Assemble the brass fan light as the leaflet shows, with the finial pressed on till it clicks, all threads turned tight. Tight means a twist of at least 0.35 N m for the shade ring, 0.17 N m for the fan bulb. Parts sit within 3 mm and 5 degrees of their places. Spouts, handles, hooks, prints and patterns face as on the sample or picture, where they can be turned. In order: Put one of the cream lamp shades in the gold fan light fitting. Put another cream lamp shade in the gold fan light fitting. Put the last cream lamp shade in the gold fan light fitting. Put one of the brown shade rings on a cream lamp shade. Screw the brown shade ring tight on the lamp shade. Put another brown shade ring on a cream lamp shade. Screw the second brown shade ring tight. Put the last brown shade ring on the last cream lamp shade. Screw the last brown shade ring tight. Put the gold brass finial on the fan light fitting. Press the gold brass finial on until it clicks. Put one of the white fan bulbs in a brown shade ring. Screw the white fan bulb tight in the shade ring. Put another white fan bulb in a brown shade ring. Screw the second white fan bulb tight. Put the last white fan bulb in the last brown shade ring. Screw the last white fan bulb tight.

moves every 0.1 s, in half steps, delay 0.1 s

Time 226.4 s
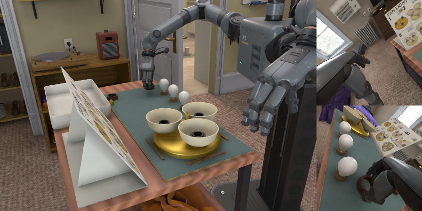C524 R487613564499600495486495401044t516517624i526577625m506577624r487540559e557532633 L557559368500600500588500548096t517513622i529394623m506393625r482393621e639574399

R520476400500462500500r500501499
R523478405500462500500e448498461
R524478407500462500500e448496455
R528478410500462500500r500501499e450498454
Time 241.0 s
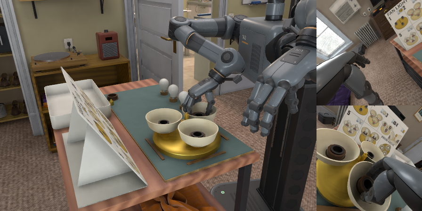C524 R534610472495600500400495505044t516515624i526576625m506575625r486543557e525542549 L557560368500600500588500548096t517513622i529394623m506393625r482393621e639575399

R502494500502540500500e520458461
R502494502500518500500
hold
hold
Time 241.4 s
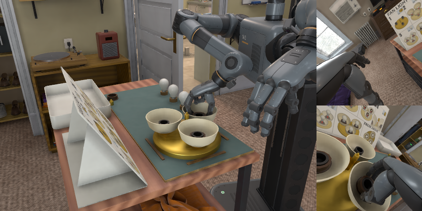C524 R535609472495600502405495530044t516515624i526576625m506575625r486543557e527537544 L557560368500600500588500548096t517513622i529394623m506393625r482393621e639574399

hold
hold
R500494500e495518505
Re493536507
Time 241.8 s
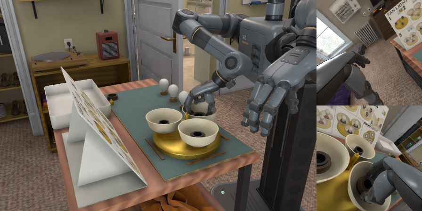C524 R535609472495600502405495530044t516515624i526576625m506575625r486543557e527539544 L557560368500600500588500548096t517513622i529394623m506393625r482393621e639574399

Rt502517498i499492499m500493498e492538509
R500498502t501507499i500497499m500497499
R502500502500498500500t500499500i500501500m500501500
Rt500499500
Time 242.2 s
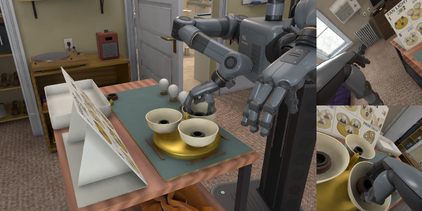C524 R535609472495600502405495529046t516514624i526577625m506576625r486543557e526544545 L557560368500600500588500548096t517513622i529394623m506393625r482393621e639575399

R502496502500496500500t500499500i500502500m500502500
R502492502500492500500t500498500i500502500m500502500
R502486500500482500500t500497500i500504500m500504500
R502482500500460500500t500498500i500503500r500499502
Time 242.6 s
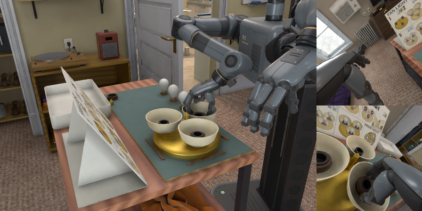C524 R535608472495600501403495523051t516511624i527580625m506579625r486543557e526543547 L557560368500600500588500548096t517513622i529394623m506393625r482393621e639575399

R500482502500438500500t501500500r500499505
R499488504500416500500t501501500r500499505
R500496502500400500500r500499506
R502500502500394500500t500501500r500499505e490482604
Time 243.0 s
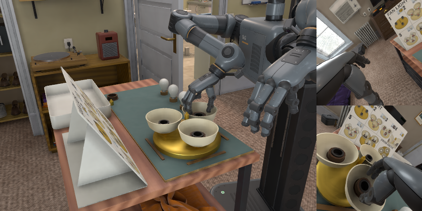C524 R535605472495600499406495465053t517511624i527581625m506581625r487541563e522538562 L557560368500600500588500548096t517513622i529394623m506393625r482393621e639575399

R502500502498392500500
R500500502498392500500t500501500r500500502e503492600
R500502502500394500500r500500501
R498500502500408500500e514460542
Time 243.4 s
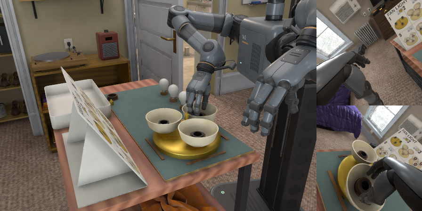C524 R535606473497600497459496409052t517512624i527581625m506581625r487540566e523535581 L557559368500600500588500548096t517513622i529394623m506393625r482393621e639574399

R498498500498426498500
R498498498498436498500
R498498500500440498500e516440479
R496498499500446500500
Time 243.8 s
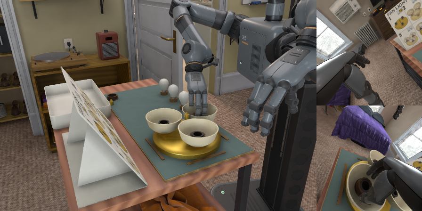C524 R535605473501600496509496400052t517512624i527581625m506581625r487540566e526523581 L557560368500600500588500548096t517513622i529394623m506393625r482393621e639575399

R498500498500450502500
R500502500500450500500
R500502502500444500500
R500500502500426500500
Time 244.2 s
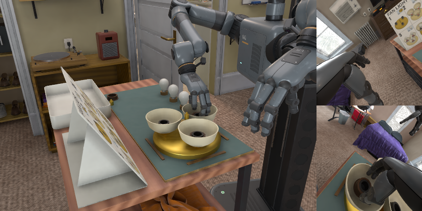C524 R535605472502600495545495411052t517512624i527581625m506581625r487540566e523533580 L557560368500600500588500548096t517513622i529394623m506393625r482393621e639575399

R502500500502410500500
R502500498502398500500
R500500498500394500500
R498500500500392500500e511526392
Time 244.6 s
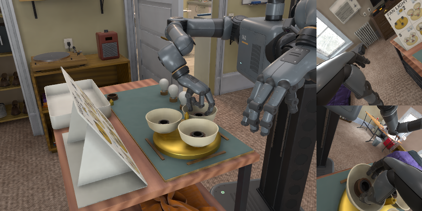C524 R535605472505600497593495463052t517512624i527581625m506581625r487540566e521549565 L557560368500600500588500548096t517513622i529394623m506393625r482393621e639575399

R500502500502392500500e521504384
R500500498502390502500e533492384
R500502498501394504500e537478393
R500506500501412504500e536470421
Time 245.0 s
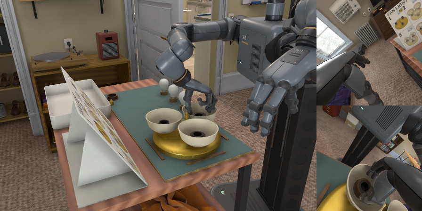C524 R535605472506600501592494540052t517512624i527581625m506581625r487540566e527548543 L557560368500600500588500548096t517513622i529394623m506393625r482393621e639575399

R500514502503436505500e530474443
R498520502502462502500e521484467
R498522502502484502500e512490482
R498516502
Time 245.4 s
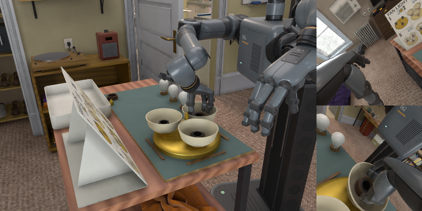C524 R535609472505600504574494566053t517512624i527581625m506581625r487540566e531545534 L557560368500600500588500548096t517513622i529394623m506393625r482393621e639574399

R500506500
hold
hold
hold
Rt500501500e497512504
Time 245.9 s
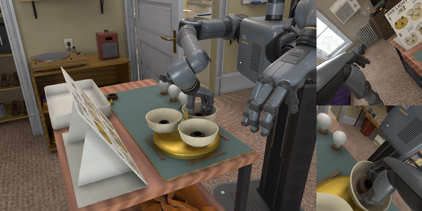C524 R535610472504600504575494566053t517512624i527581625m506581625r487540566e532545534 L557560368500600500588500548096t517513622i529394623m506393625r482393621e639574399

Re495530507
Ri500497500m500497500e492534509
R500500502500502500500i499492500m500491500
R500500502500504500500i500499500m500499500e497516507
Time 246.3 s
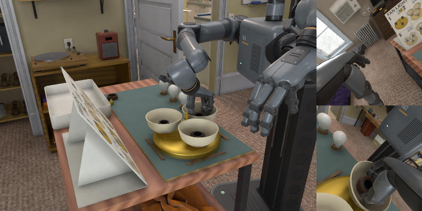C524 R535609472504600504575495566051t517512624i527580625m506579625r487540566e531550535 L557559368500600500588500548096t517513622i529394623m506393625r482393621e639574399

R500500500500506500500t501506499i500500499m500500499r500500499e496512509
R500500500500512500500t501514498i500498499m500498498r500500497
R500498502500528500500t502521497i499493499m500493498
R500498502500550500500r500500497
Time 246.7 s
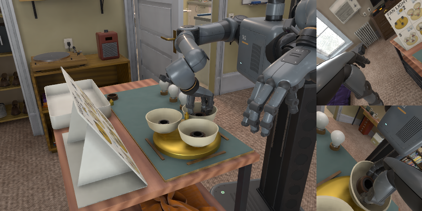C524 R535610472504600504579495560046t516515623i526577624m506577624r487540564e529552538 L557560368500600500588500548096t517513622i529394623m506393625r482393621e639575399

R502498502498574500500t502521497i499491499m500490498r500500497
R501498504498592500500i499490499m500489498r500500497e465498585
R501498504500600500500r500500497 Le502498500
R502498502500602498500m500490498r500500497
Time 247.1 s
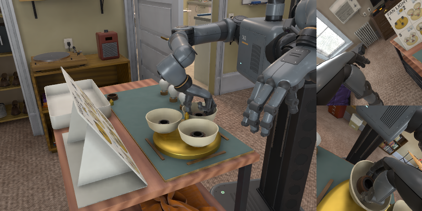C524 R535610472504600500600496508044t516516623i526576624m506576624r487540561e523551553 L557560368500600500588500548096t517513622i529394623m506393625r482393621e638575398

R502500502498602498500
R502500502498602500500r500501498
R500500502498600500500e498456591
R500500502498596500500
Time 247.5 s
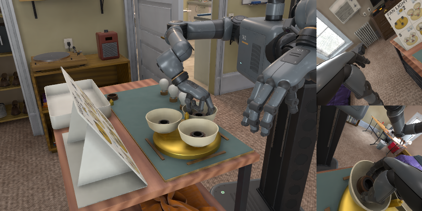C524 R535610472504600497578495438044t516516624i526576624m506576624r487541558e521546574 L557560368500600500588500548096t517513622i529394623m506393625r482393621e639574399

R500500502500580500500r500501499
R500498502500564500500
R498498502500556500500
R498498502498554502500e513450505
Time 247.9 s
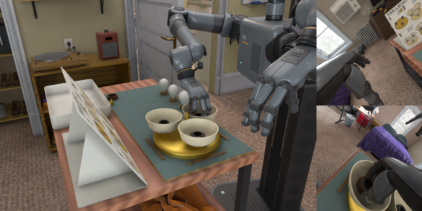C524 R535610472502600496533496406044t516516624i526576625m506577625r487542557e523531580 L557560368500600500588500548096t517513622i529394623m506393625r482393621e639574399

R500498502500554502500
R500496502500554500500
R498496502498556500500
R498494500500566502500
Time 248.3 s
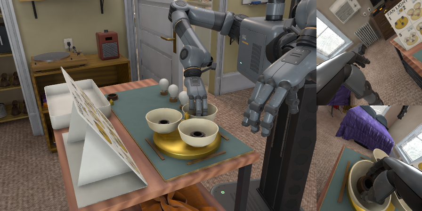C524 R535610472500600496494496400044t516516624i526577625m506577625r486542557e523535584 L557560368500600500588500548096t517513622i529394623m506393625r482393621e639574399

R498494500500584502500
R498494498500598502500e489540453
R496494497498604500500
R496494497500602500500e497514410
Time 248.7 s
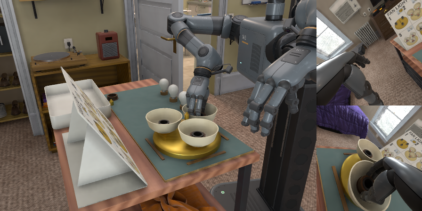C524 R535610472497600496436495423044t517516624i526577625m506577625r486542557e521546575 L557559368500600500588500548096t517513622i529394623m506393625r482393621e639574399

R498494498500602500500
R498494498502602502500e510514396
R500496500502602500500e523482394
R500496500502590500500e528444408
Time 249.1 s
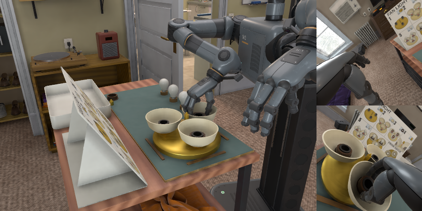C524 R535610472495600499401495488044t517516624i526576625m506576625r486542557e523547554 L557560368500600500588500548096t517513622i529394623m506393625r482393621e639574399

R500494502502566500500e527438434
R502494502502540500500e520456461
hold
R500494502500504500500
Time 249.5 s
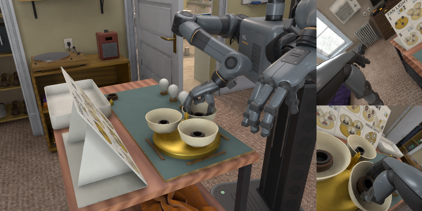C524 R535610472495600502405495530044t517516624i526576625m506576625r486542557e527538544 L557560368500600500588500548096t517513622i529394623m506393625r482393621e639574399

hold
hold
hold
Re495522505
Re489542512
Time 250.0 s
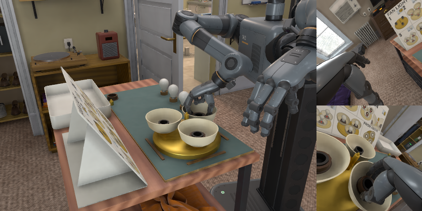C524 R534610472495600502405495530044t517516624i526576625m506576625r486542557e527540544 L557560368500600500588500548096t517513622i529394623m506393625r482393621e639574399

Rt501514498i500494499m500494498e492536511
R501498504t500503500i500499500m500498500
R503500505500498500500t500499500i500501500m500501500e500494502
R503498505500496500500t500499500i500502500m500502500e499486504
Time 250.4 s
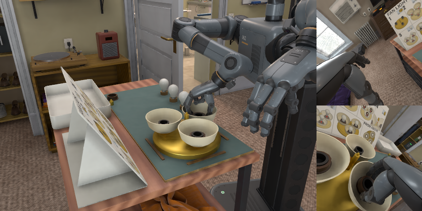C524 R534610472495600502405495530046t517514624i526577625m506577625r486542557e526544545 L557560368500600500588500548096t517513622i529394623m506393625r482393621e639574399

R502496502500494500500t500499500i500502500m500502500
R502490502500490500500t500498500i500502500m500502500
R502484500500478500500t500497500i500503500m500503500
R502482500500454500500i500502500r500500501
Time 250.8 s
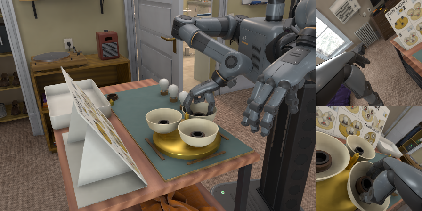C524 R535608472495600501403495524050t517512624i526579625m506579625r486542557e526542547 L557560368500600500588500548096t517513622i529394623m506393625r482393621e639574399

R500484502500430500500t500500499r500499505
R499490504500410500500r500499505e483470584
R499498504500398500500r500499505e487474597
R502500502500392500500t500501500r500499505
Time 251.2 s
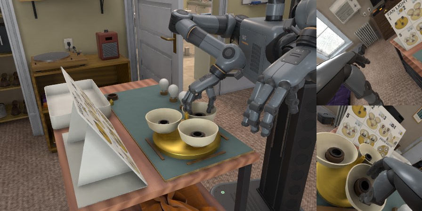C524 R535606472495600499405495469053t517512623i527581625m506581625r487541561e522536563 L557560368500600500588500548096t517513622i529394623m506393625r482393621e639574399

R502500502500392500500r500499504e498492606
R500500502498392500500r500500503
R500500502498398498500e512474565
R498500500498414498500r500500501
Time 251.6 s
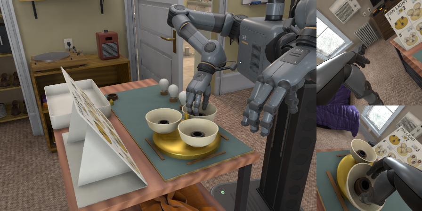C524 R535606473497600496455495411052t517512623i527581625m506581625r487540566e523533582 L557560368500600500588500548096t517513622i529394623m506393625r482393621e639574399

R498498498498430500500
R498500500500438500500
R498500500500444500500e520434469
R496498499500452500500e509472477
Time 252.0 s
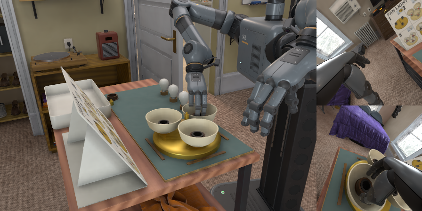C524 R535606473500600495506495400052t517512623i527581625m506581625r487540567e527520579 L557560368500600500588500548096t517513622i529394623m506393625r482393621e639574399

R498500500500454500500
R502500500500454500500
R502500502500450500500
R500500502502432500500
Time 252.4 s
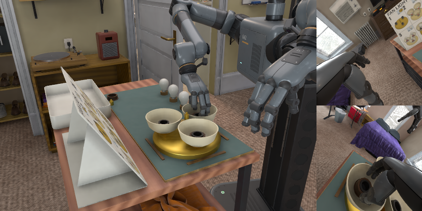C524 R535606472502600495539495408052t517512623i527581625m506581625r487540567e523531579 L557560368500600500588500548096t517513622i529394623m506393625r482393621e639574399

R500500500502414500500
R500500498500400500500
R498500498500394500500e499552402
R500500498502392500500
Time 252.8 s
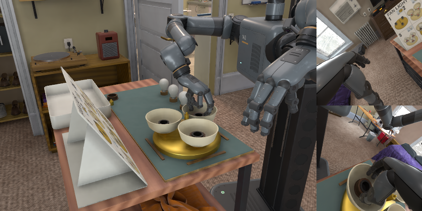C524 R535606472504600497587495450052t517512623i527581625m506581625r487540567e521548566 L557560368500600500588500548096t517513622i529394623m506393625r482393621e639574399

R500500498502392502500e520512386
R500500500502392502500e530492388
R500502500502392502500
R500508500502408502500e537482416
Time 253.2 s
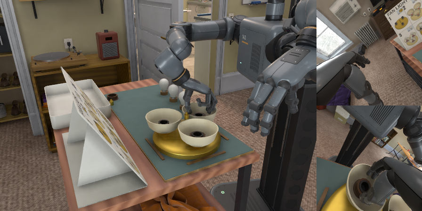C524 R535605472506600500596494527052t517512623i527581625m506581625r487540567e526549544 L557560368500600500588500548096t517513622i529394623m506393625r482393621e639574399

R500514500501430504500e531470437
R498518502501458504500e522470460
R498522502502480502500e513490476
R498516502e506496491
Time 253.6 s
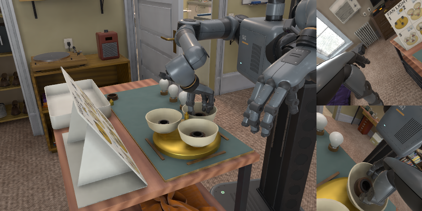C524 R535608472505600503575494566052t517512623i527581625m506581625r487540567e531544535 L557560368500600500588500548096t517513622i529394623m506393625r482393621e639574399

hold
hold
hold
Re498510502
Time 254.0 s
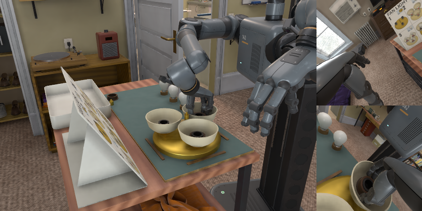C524 R535610472504600504574494567052t517512623i527581625m506581625r487540567e531544534 L557560368500600500588500548096t517513622i529394623m506393625r482393621e639574399

Re495524505
Rt500501501e494542509 Le500500500
Re496552509
Rt500501500i500496500m500496500e498548510
